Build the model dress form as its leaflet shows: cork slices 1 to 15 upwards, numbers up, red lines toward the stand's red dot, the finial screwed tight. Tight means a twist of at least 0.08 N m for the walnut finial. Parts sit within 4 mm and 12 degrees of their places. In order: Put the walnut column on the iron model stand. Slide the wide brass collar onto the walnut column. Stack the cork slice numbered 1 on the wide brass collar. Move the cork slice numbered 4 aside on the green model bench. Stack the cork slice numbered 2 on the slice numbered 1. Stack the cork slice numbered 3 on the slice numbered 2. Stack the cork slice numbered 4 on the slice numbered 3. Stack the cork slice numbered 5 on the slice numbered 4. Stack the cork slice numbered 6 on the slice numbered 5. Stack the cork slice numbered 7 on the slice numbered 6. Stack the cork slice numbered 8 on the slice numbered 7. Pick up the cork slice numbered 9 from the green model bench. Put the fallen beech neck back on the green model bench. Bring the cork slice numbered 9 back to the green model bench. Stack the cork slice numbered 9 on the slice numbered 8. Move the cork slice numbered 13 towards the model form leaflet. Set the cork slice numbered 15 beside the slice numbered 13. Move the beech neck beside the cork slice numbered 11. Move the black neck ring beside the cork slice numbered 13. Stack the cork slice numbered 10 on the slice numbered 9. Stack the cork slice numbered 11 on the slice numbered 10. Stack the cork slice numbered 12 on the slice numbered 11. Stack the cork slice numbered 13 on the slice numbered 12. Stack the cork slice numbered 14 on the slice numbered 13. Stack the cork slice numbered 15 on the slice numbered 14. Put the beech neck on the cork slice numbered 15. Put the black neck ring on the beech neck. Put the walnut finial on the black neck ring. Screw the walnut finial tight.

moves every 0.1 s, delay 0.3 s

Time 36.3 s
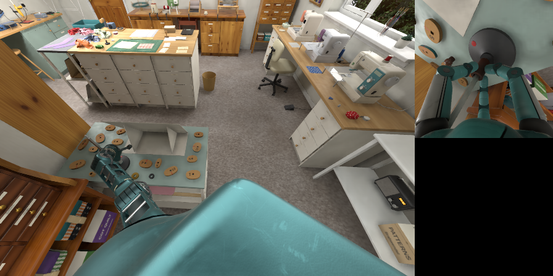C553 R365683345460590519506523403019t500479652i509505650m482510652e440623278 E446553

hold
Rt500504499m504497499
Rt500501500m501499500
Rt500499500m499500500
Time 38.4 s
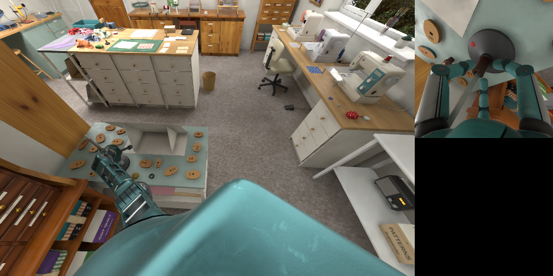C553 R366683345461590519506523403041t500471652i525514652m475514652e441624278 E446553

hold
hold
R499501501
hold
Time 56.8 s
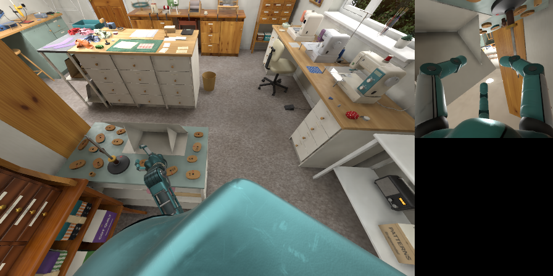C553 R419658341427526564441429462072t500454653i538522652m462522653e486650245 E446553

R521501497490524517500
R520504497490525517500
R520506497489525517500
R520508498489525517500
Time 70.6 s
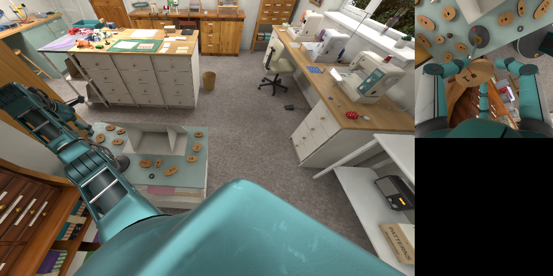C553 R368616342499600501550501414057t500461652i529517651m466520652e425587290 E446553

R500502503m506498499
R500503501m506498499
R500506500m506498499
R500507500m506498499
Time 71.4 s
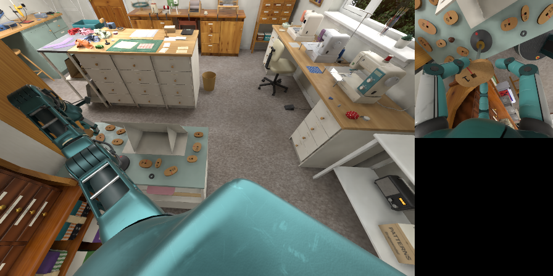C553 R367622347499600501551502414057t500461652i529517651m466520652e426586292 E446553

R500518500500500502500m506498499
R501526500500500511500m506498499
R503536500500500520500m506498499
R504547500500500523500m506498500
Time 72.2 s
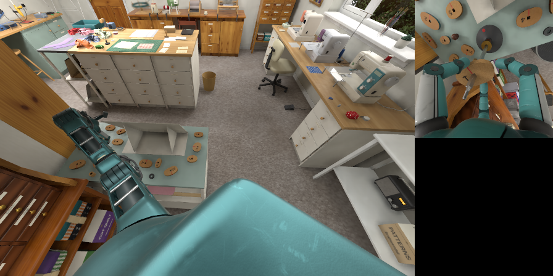C553 R367641347475597501549514414057t500461652i529517651m466520652e436610289 E446553

R500544499m506498499
R500533500m506499499
R500523500m506499499
R500515500m506499499
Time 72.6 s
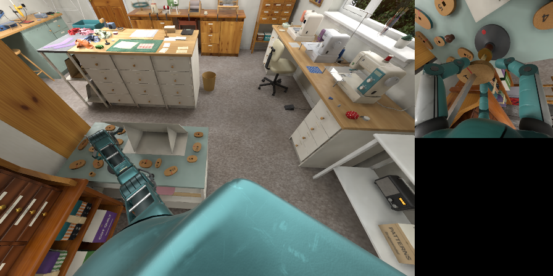C553 R368665347465594501547519414057t500461652i529517651m466520653e443620285 E446553

R500511500m506499499
R500508500m506499499
R500506500m506499499
R500504500m506499499
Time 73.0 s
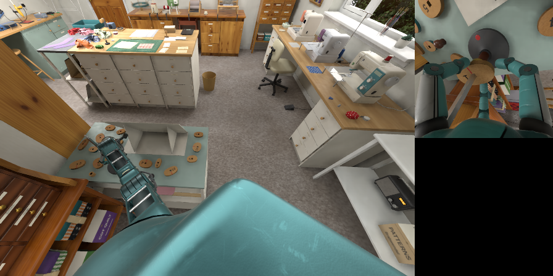C553 R368676347465594501547519414057t500461652i529517651m466520653e443620285 E446553

Rm506499499
Rm507499499
Rm507499499
Rm507499499
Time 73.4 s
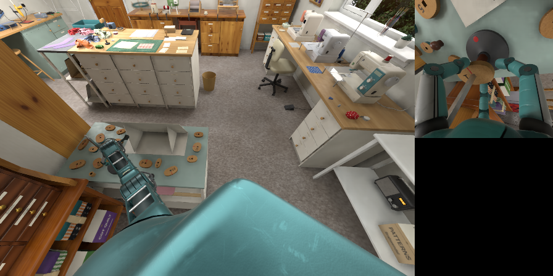C553 R368679347465594501547519414057t500461652i529517651m466520653e443620285 E446553

Rm506499499
Rt500503500m505499499
Rt500501500m502500500
Rt500499500m499500500
Ri501501500m499501500
Rt500498500i502501500m498501500
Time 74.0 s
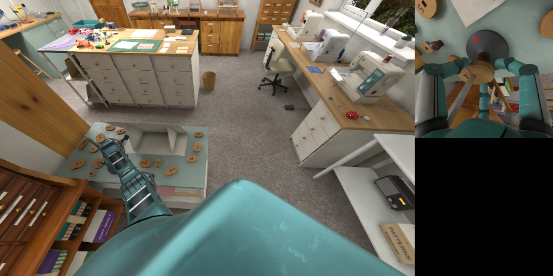C553 R368679347465594501547519414058t500461652i529517651m466520653e443620285 E446553

Rt500498500i503502500m498501500
Rt500497500i504502500m497502500
Ri506504500m498501500
Rt500499500i506503501
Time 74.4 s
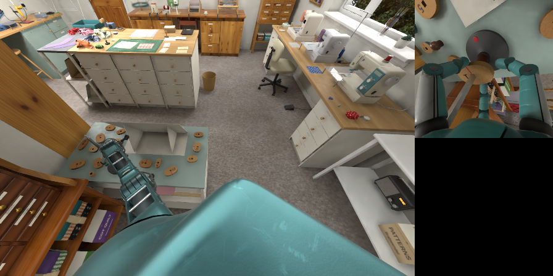C553 R368679347465594501547519414061t500459652i530517652m464521653e443620285 E446553

hold
hold
Ri501501500
hold
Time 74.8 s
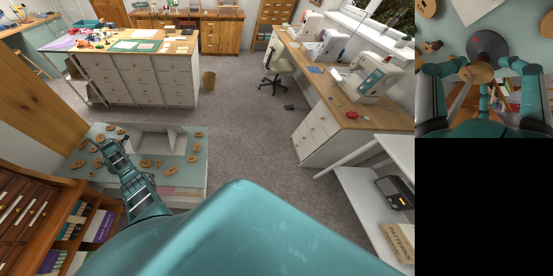C553 R368679347465594501547519414069t500457652i535520652m462522653e443620285 E446553

hold
R500497500t500497500i502501500m498501500
R500494500
R503491500
R508488500
R522482500
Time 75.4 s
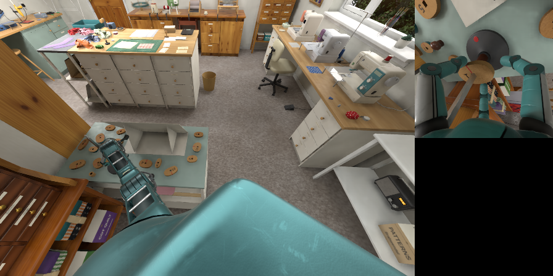C553 R368678347465594501547519414072t500455652i538522652m462522653e443620285 E446553

R534478500499501500500t500501500
R537488499495509500500
R532500499491518501500
R526507499490525501500
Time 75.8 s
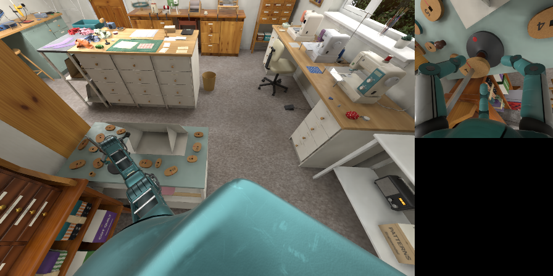C553 R374672347465594502547519414075t500454652i539523652m461523653e447624284 E446553

R521507499491528501500
R518507498492528501500
R516507499491528502500
R516510500490528502500
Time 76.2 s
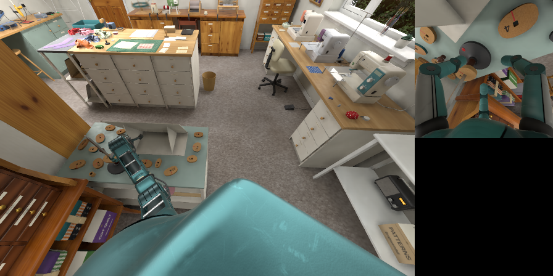C553 R387672346463593501520509402074t500455652i539523652m461523653e454631280 E446553

R516512502490528502500
R516516503490527502500
R516518504490526502500
R514516504492523502500
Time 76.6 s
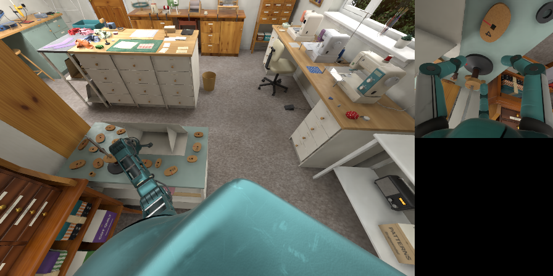C553 R394675346461592504479495402074t500455652i539523652m461523653e456633278 E446553

R511513503494518501500
R507510502496511501500
R504507502498506500500
R501504501
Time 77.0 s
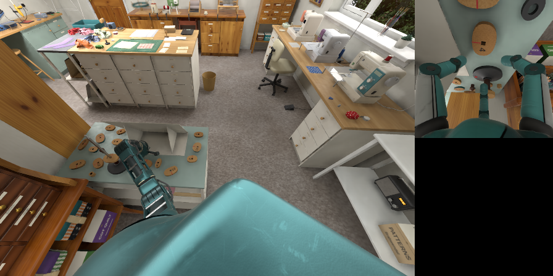C553 R400682348460591507446482418074t500455652i539523652m461523653e457633279 E446553

R500502500500501500500
hold
hold
hold
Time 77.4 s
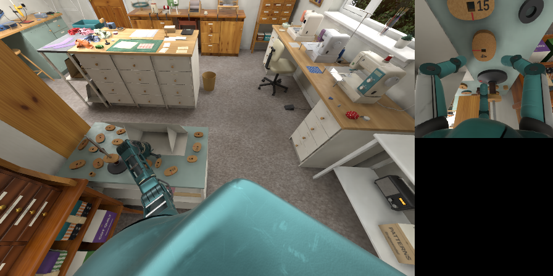C553 R402685349460591507439480423074t500455652i539523652m461523653e457632280 E446553

R498508500
R496516500
R495519500
R495518500
R497515500
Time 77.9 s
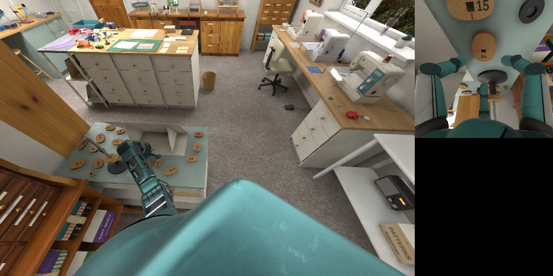C553 R402686349460591508439480423074t500455652i539523652m461523653e456632280 E446553

R498511501
R498506501500500500500
R499503500
R500502500
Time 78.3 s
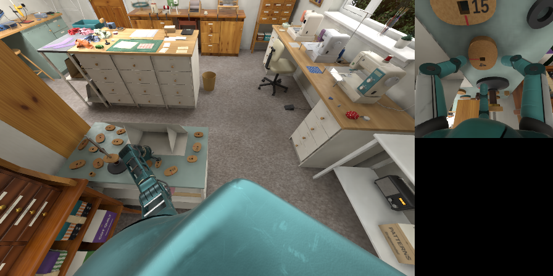C553 R400694348460591507439480423074t500455652i539523652m461523653e455631281 E446553

hold
Rt500505500i495497500m505497500
Rt500511500i490494500m510494500
Rt500502500i497498500m503498499
Rt500504499i494497498m506496498
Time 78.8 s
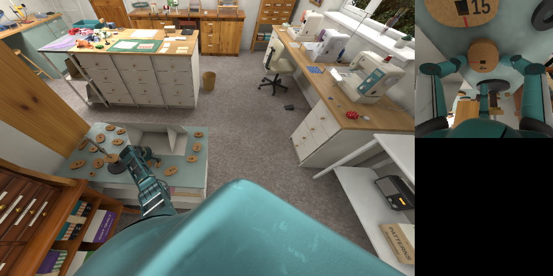C553 R399696349460591507439480423074t500455652i539523652m461523653e454630282 E446553

R500498500
R500495500t500505499i494497499m505497499
R499489500
R500484500
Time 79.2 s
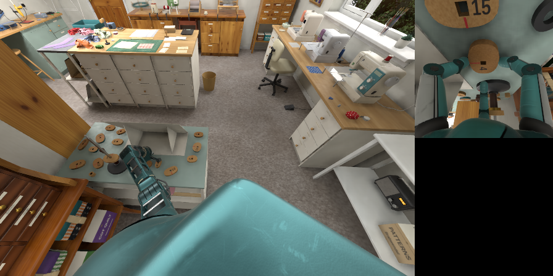C553 R399696349460591507439480423061t500460652i534520652m467519652e454630281 E446553

R500482500
R500482500
R500485500
R499490500
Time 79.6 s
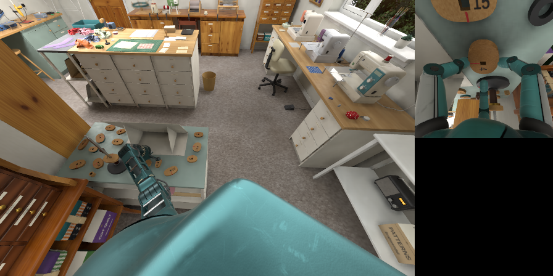C553 R399692349460591507439480423056t500461652i533519652m472516651e455631281 E446553

R500494500
hold
R500499500
hold
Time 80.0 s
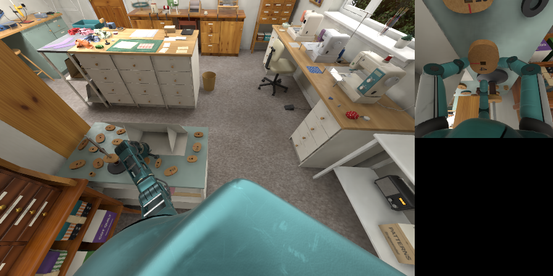C553 R399686349460591507439480423056t500461652i533519652m472516651e455631281 E446553

hold
R510499494500500498500
R522498487501499495500
R536498477501499494500
R545496470500499495500
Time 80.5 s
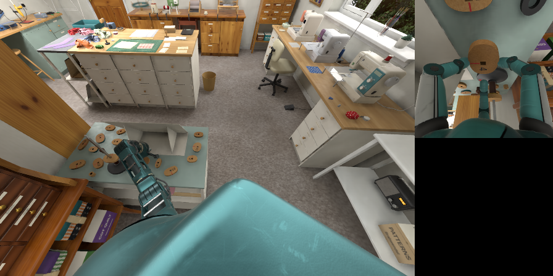C553 R400685348460591507439480423056t500461652i533519652m472516651e456632280 E446553

R549494465500499496500
R549493464500500497500
R548491464499501499500
R548489465499503500500
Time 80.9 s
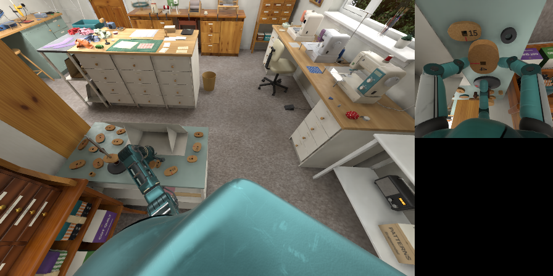C553 R413684340466594508439485422056t500461652i533519652m472516651e463639272 E446553

R547487465499505501500
R548486465498508502500
R548484466497513504500
R546484468497518505500i496496499
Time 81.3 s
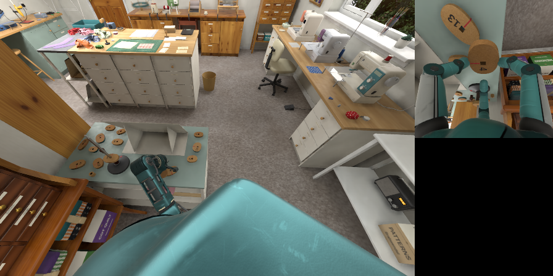C553 R434680325468594509437486424056t500461652i533519652m472516651e477648257 E446553

R538487475497518504500i496496499
R528491483498515503500i496496499
R514495492498509502500i496496499
Ri496496499
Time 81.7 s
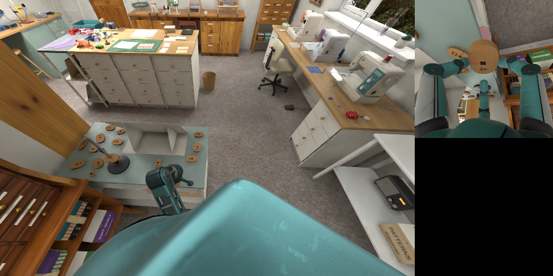C553 R454673311465593513425480437056t500461652i533519652m472516651e488650243 E446553

Ri496496499
R500500500i496496499
Ri496496499 B499500499
Ri496496499 B492500493
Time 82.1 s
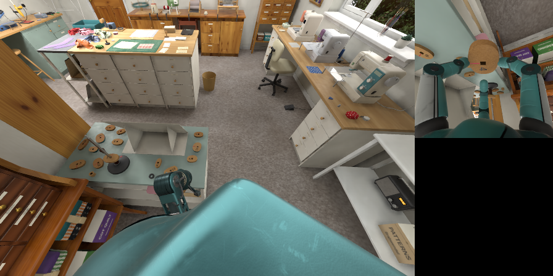C553 R461670306464592516418476449056t500461652i533519652m472516651e491650239 E446553

Ri496496499 B480500481
Ri496496499 B466501467
R504499498i496496499 B453502454
R505498498i496496499 B445503447
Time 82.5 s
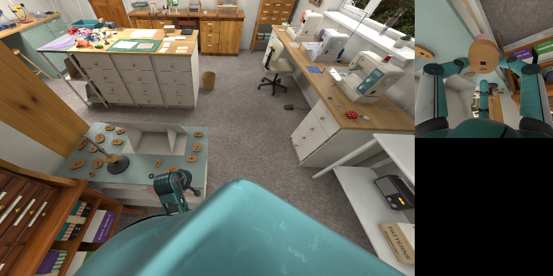C553 R462670306464592515417476449056t500461652i533519652m472516651e491650238 E446553

Ri496495499 B440503443
Ri496495499 B440503444
Ri496495499 B443503446
Ri496495499 B450502452
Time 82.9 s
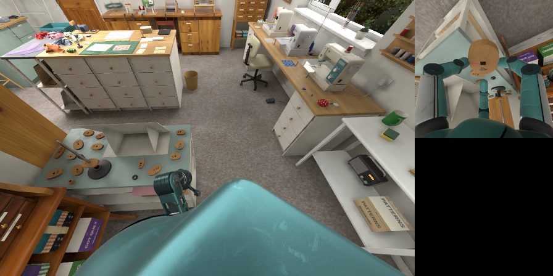C553 R462670306464592515418476449056t500461652i533519652m472516651e491650238 E446553

Ri496495499 B460502463
Ri496495499 B474501476
Ri496495499 B488500490
R495502502i496495499 B498500495
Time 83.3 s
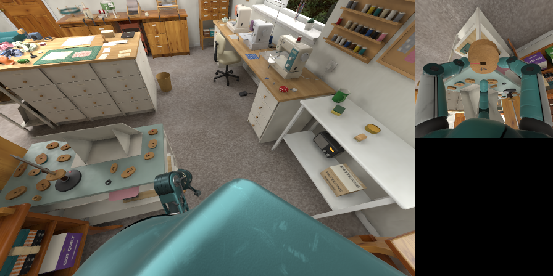C553 R461670306464592516418476449056t500461652i533519652m472516651e490650239 E445553

Ri496495499 B501500489
Ri496495499 B501500479
Ri497495499 B500500469
R503499499i497495499 B500500461
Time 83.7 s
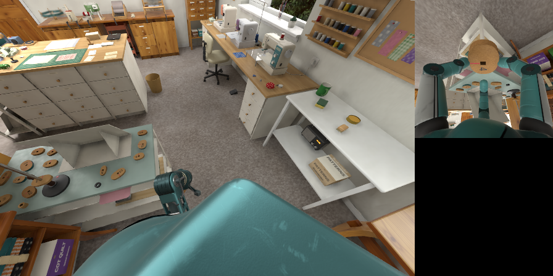C553 R461670306464592516418476449056t500461652i533519652m472516651e490650239 E445553

Ri497495499 B500500453
Ri497495499 B500500446
Ri497495499 B500500440
Ri497495499 B500500434
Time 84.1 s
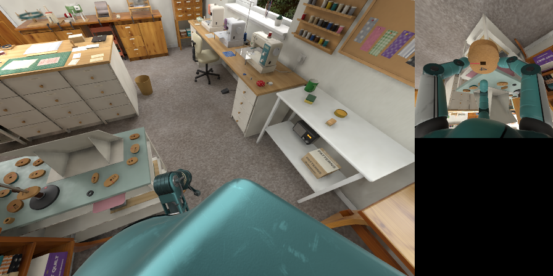C553 R461670306464592516418476449056t500461652i533519652m472516651e490650239 E446553

Ri497495499 B500500429
R502499500i497495499 B500500424
Ri497495499 B500500421
Rt500505499i497495499 B500500418
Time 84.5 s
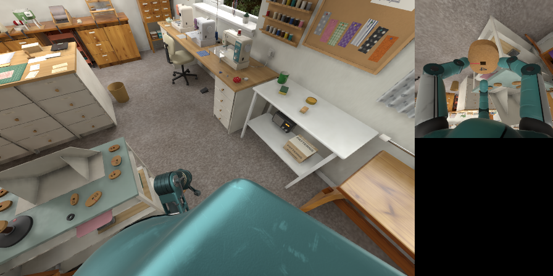C553 R462670306464592515418476449056t500461652i533519652m472516651e491650239 E446553

Ri497495499 B500500417
Ri497495499 B500500416
Ri497495499 B500500417
R500500500i497495499 B500500419
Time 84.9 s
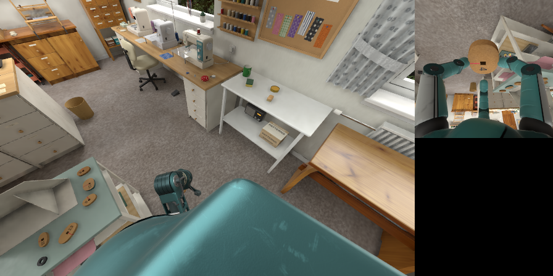C553 R462670306464592515418476449056t500461652i533519652m472516651e491650239 E446553

Ri497495499 B500500421
Ri497495499 B500500424
Ri497495499 B500500429
Ri497495499 B500500434
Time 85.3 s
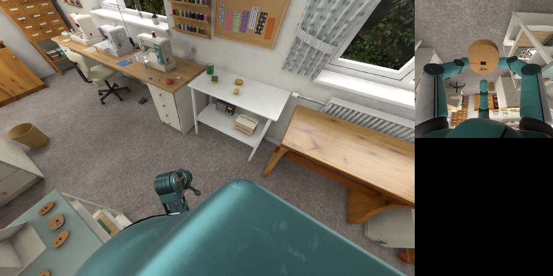C553 R462670306464592515418476449056t500461652i533519652m472516651e491650239 E446553

Ri497495499 B500500440
Ri497495499 B500500447
Ri497495499 B500500455
Ri497495499 B500500463
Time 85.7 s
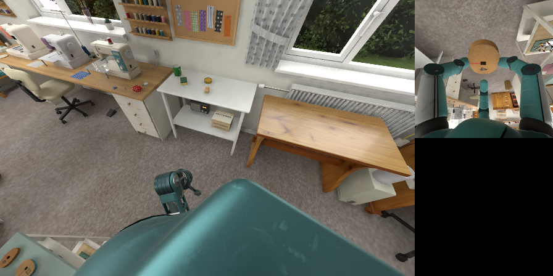C553 R462670306464592515418476449056t500461652i533519652m472516651e491650239 E446553

R499500499i497495499 B500500471
Ri497495499 B500500479
Ri497495499 B500500489
Ri497495499 B501500497
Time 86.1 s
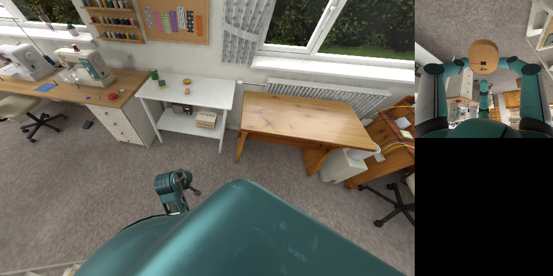C553 R462670306464592515418476449056t500461652i533519652m472516651e491650239 E446553

Ri497495499 B504500502
Ri497494499 B510501504
Ri497494499 B515501506
Ri497494499 B521501506
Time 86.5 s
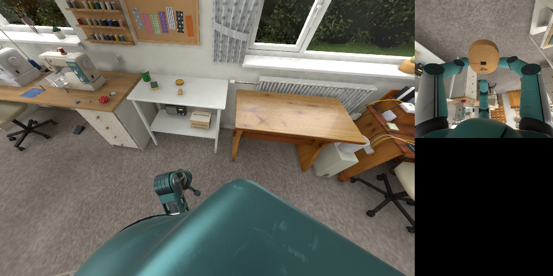C553 R461670306464592516418476449056t500461652i533519652m472516651e491650239 E446553

Ri497494499 B526501507
Ri497494499 B531501508
Ri497494499 B536501509
Ri497494499 B541501511
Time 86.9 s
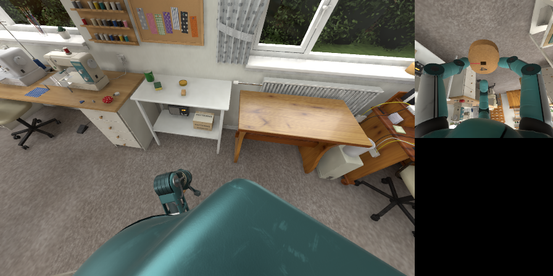C553 R461670306464592516418476449056t500461652i533519652m472516651e490650239 E446553

Ri497494499 B545501513
Ri497494499 B549501515
Ri497494499 B554501516
Ri497494499 B558501517
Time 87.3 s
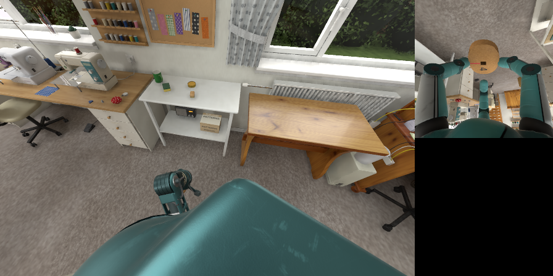C553 R461670306464592516418476449056t500461652i533519652m472516651e490650239 E445553

Ri497494499 B561501519
Ri497494499 B563501520
R499500500i497494499 B566501521
R499500500i497494499 B569502522
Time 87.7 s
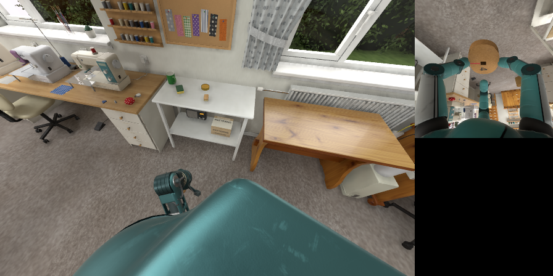C553 R461670306464592516418476449056t500461652i533519652m472516651e490650239 E446553

Ri497494499 B571502524
Ri497494499 B573502523
Ri497494499 B574502522
Ri497494499 B575502523
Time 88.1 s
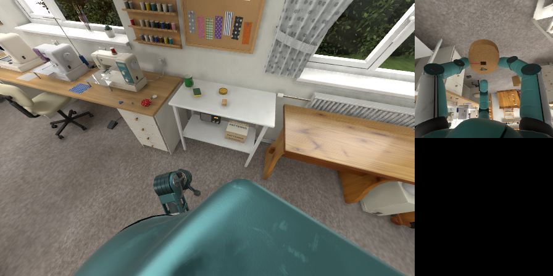C553 R461670306464592516418476449056t500461652i533519652m472516651e490650239 E446553

Ri497494499 B575502523
Ri497494499 B576502523
Ri497494499 B576502523
Ri497494499 B575502523
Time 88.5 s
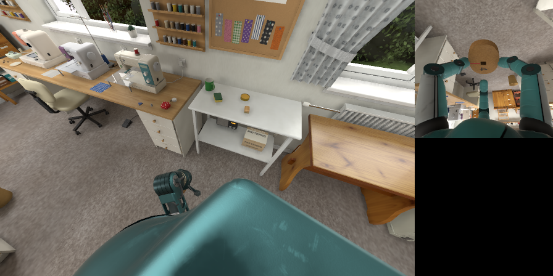C553 R461670306464592515418476449056t500461652i533519652m472516651e491650239 E446553

Ri497494499 B573501522
Ri497494499 B572501521
Ri497494499 B569501522
Ri497494499 B567501522
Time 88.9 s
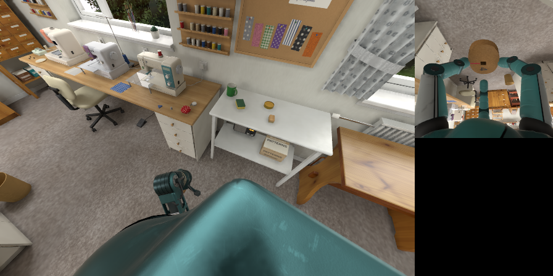C553 R461670306464592515418476449056t500461652i533519652m472516651e491650239 E446553

Ri497494499 B565501521
Ri497494499 B562501520
Ri497494499 B559501519
Ri497494499 B556501518
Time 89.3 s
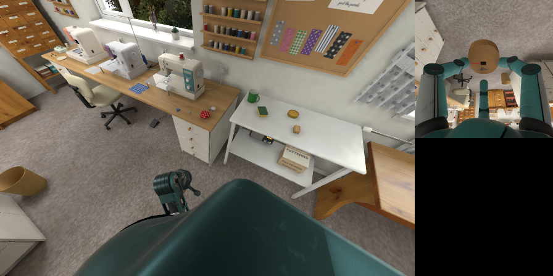C553 R461670306464592515418476449056t500461652i533519652m472516651e491650239 E446553

Ri497494499 B551501517
Ri497494499 B547501515
Ri497494499 B542501513
Ri497494499 B538501511
